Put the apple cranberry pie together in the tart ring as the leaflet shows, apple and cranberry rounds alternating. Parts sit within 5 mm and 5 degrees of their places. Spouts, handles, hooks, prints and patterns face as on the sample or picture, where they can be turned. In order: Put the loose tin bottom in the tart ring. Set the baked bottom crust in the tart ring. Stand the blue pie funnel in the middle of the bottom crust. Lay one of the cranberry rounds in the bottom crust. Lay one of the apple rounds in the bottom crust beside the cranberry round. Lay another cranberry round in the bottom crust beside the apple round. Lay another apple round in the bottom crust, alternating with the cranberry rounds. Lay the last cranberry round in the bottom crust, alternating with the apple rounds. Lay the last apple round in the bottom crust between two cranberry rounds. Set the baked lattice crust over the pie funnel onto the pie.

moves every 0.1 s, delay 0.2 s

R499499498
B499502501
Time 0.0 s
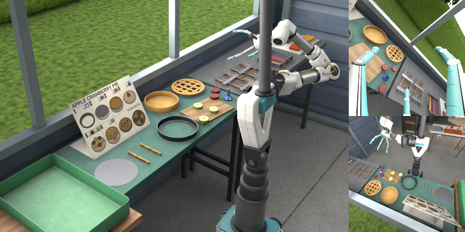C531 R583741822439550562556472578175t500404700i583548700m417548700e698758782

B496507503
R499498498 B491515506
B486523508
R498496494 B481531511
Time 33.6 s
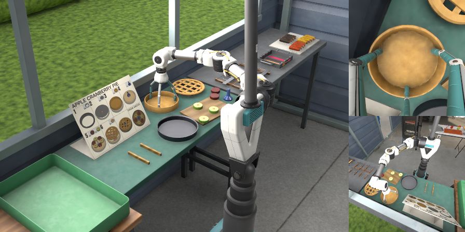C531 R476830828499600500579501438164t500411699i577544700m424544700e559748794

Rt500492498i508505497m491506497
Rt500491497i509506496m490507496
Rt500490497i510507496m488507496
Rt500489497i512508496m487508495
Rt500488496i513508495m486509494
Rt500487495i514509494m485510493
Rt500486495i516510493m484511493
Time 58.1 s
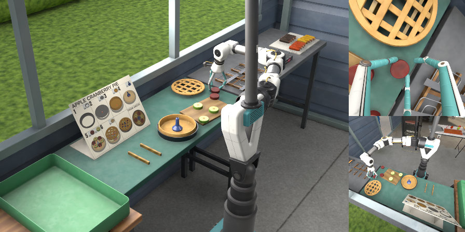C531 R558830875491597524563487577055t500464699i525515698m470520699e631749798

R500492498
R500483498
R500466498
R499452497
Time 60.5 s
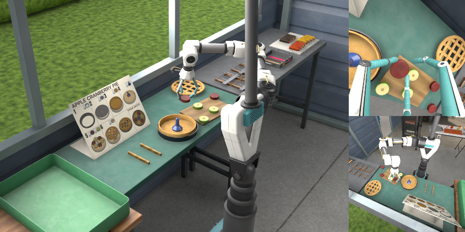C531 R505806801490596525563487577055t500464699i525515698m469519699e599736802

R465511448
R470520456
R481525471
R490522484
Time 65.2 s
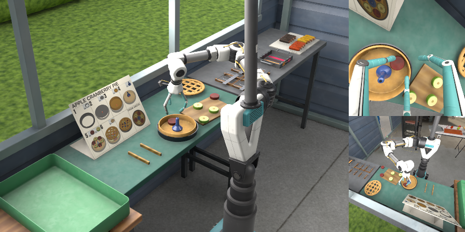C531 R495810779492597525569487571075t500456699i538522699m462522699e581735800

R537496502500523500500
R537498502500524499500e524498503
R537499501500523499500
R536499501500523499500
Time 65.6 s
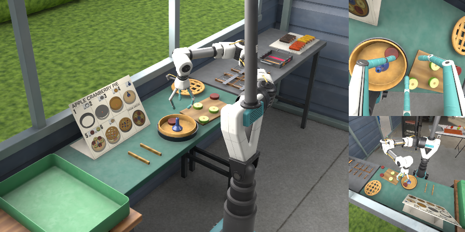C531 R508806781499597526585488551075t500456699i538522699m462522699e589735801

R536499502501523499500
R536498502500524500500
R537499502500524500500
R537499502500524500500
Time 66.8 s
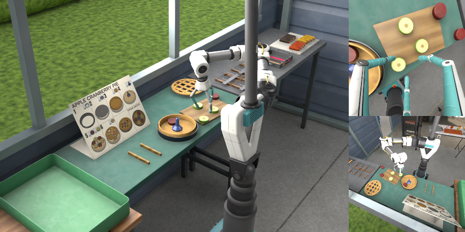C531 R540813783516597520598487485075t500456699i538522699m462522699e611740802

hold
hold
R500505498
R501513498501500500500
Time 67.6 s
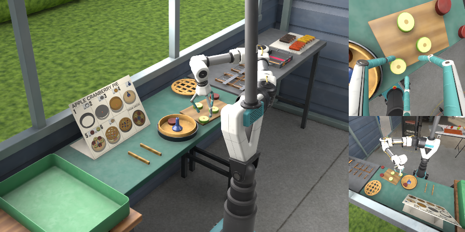C531 R541821783516596521598487484075t500456699i538522699m462522699e610742802

R500511499
hold
hold
Rt500503500i498499500m502499500
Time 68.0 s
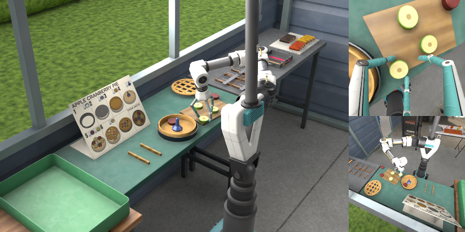C531 R541827783516596521598487484075t500456699i538522699m462522699e610744802

Rt500508500i493496500m507496500
Rt500501500i499499500m501499500
R500499498t500505500i493496499m507496499
Rt500506500i492495499m508495499
hold
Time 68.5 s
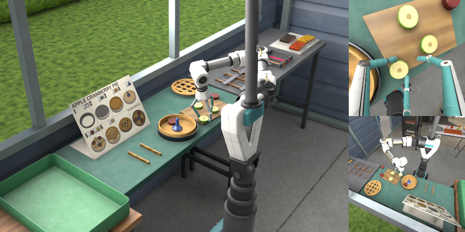C531 R541827783516596521598487484067t500460699i535520700m466520699e610744802

Rt500506499i494497499m507495499
Rt500506499m506493499
Ri498499500
Rm506492499
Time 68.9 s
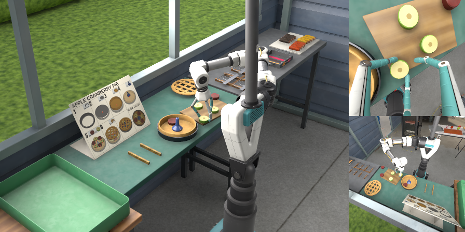C531 R541827783516596521598487484055t500463699i526515698m470520699e610744802

hold
hold
R500492499
R500483499
R500466499
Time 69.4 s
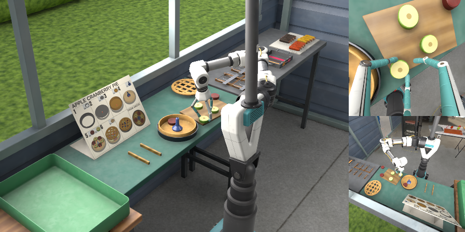C531 R541826783516596521598487484054t500464699i524514698m470520699e610744802

R497453498t500506499m505491498
R484447494
R469452490e468480500
R452467486e451481500
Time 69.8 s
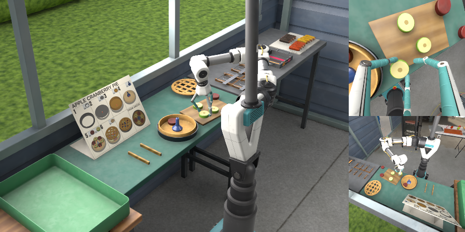C531 R540814783516596521598487484054t500464699i524514698m470519699e609740802

R441484484500501500500e440488498
R442503484e440497496
R449518486e448505495
R466524490
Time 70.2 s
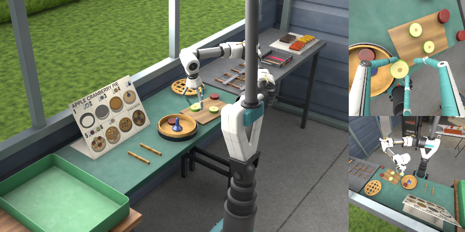C531 R522806778516596521598487484054t500464699i524514698m469519699e590735801

R482523494
R493515497
hold
hold
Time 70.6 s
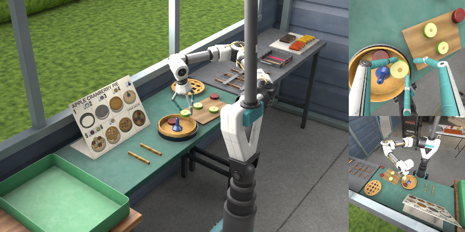C531 R514814776517596521598487483054t500464699i524514698m469519699e581737800

hold
hold
R501506498
R501514498499499500500
R501524497
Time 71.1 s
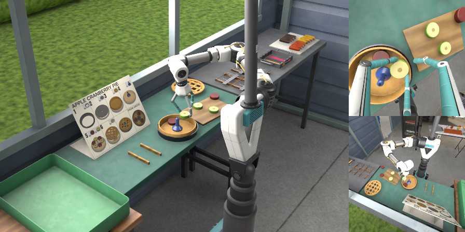C531 R513815776516597521598487484054t500464699i524514698m469519699e581738800

R500530498
R500528498
R500521498
R500511498
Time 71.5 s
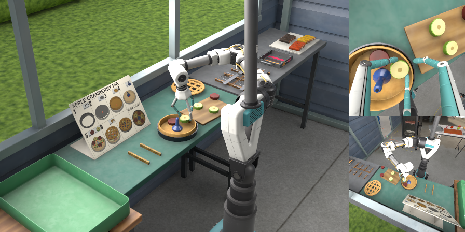C531 R513824776516597520598487484054t500464699i524514698m469519699e580742801

Rt500504500m504494499
Rt500501500m501498500
Rt500499500m499500500
Rt500499500i501501500m499501500
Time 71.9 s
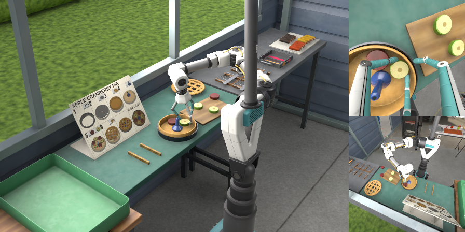C531 R513827776516597520598487484055t500463700i524514698m469519699e580744801

Rt500498500i502501500m498501500
Rt500498500i503502500m498501500
Rt500495500i507504500m496502500
Rt500496500i509505501m497501500
Rt500499500i508504501m498500500
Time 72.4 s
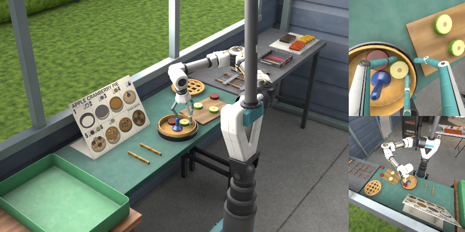C531 R513827776516597520598487485062t500460699i528516698m466521699e580744801

Ri505503501
Rt500501500
hold
hold
R500492499
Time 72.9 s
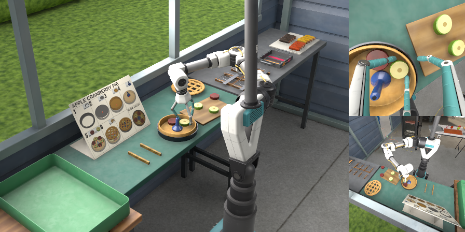C531 R513827776516597520598487484070t500458699i536521700m464521699e580744801

R501483499
R501466499
R504453501501501500500t500497500i503501500m498501500e507478499
R514448509501505500500
R528453518500510500500i502501500m498501500
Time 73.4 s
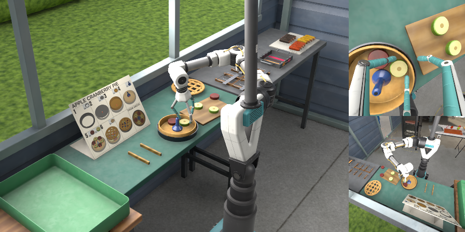C531 R514821776516597520598487484070t500458699i536521700m464521699e581740801

R542469528500514500500
R552484534500517500500
R557494538500519499500
R558497539500520499500
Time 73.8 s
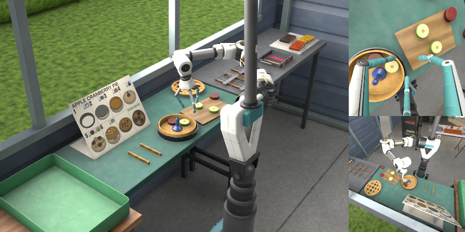C531 R523807782517597518596488474075t500456699i538522700m462522699e595736802

R558498539500520499500e564509495
R557498539501519500500e562507491
R557498539501519500500
R558499539501519499500
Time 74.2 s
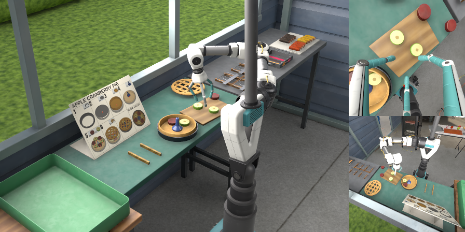C531 R542807796521597513587487453075t500456699i538522700m462522699e617739801

R558499539500520499500
R558499539500520499500
R558498539501520500500
R558498539501519500500
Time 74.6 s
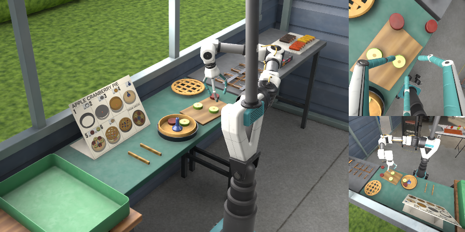C531 R561807809524597508575487435075t500456699i538522700m462522699e634742796

R558498539501519500500
R558499539501519499500
R559500540501520499500
R557502539501519499500
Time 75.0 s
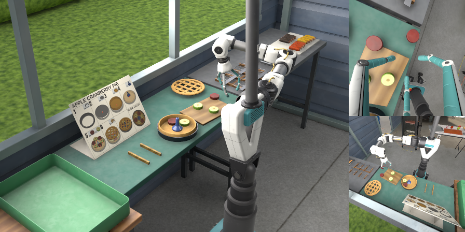C531 R580806822525597503558487420075t500456699i538522700m462522699e647746790

R550513534501517500500
R540525526500513500500
R526530516501508499500
R513526507501504499500
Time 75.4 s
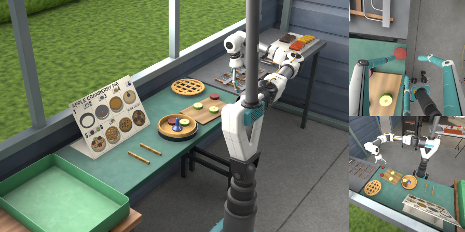C531 R598809835525597498540487409075t500455699i538522700m462522699e654748786

R504516502
hold
hold
R500499498
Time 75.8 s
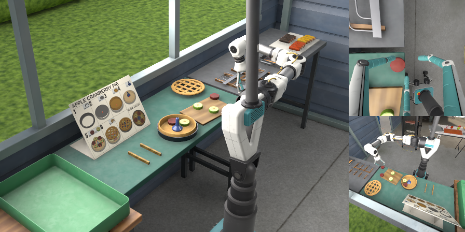C531 R603817838526597497535487407075t500455699i538522700m462522699e655749786

hold
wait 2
R500505499
R499513498
R499523498499500501500
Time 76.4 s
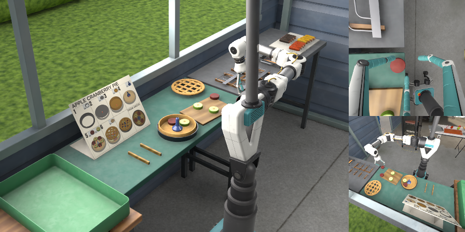C531 R603818838526597497535488407075t500455699i538522700m462522699e655749785

R499529498
R500527498
R500520499
R500511498
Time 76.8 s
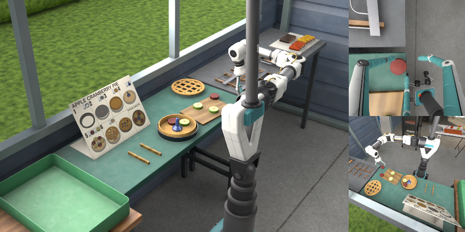C531 R603826838525597496535487407075t500455699i538522700m462522699e655749786

hold
hold
Rt500503500i497499500m502498500
Rt500508500i493496500m507496500
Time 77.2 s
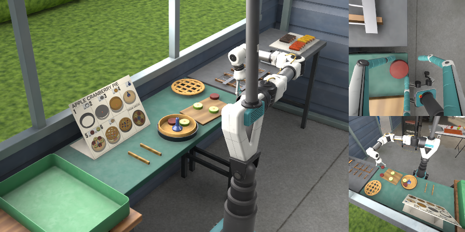C531 R603830838525597496535487407075t500455699i538522700m462522699e655749786

Rt500501500i499499500m501499500
Rt500505499i493496499m507496499
Rt500506499i492495499m508495499
Ri492495499
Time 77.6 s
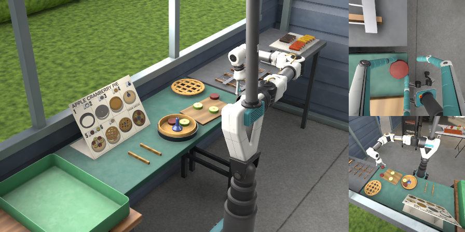C531 R603830838525597496535487407067t500460699i534520700m466520699e655749786

Rt500507499i495497499
Ri497499500m506494499
Ri498499500m505493499
R500498499t500505500
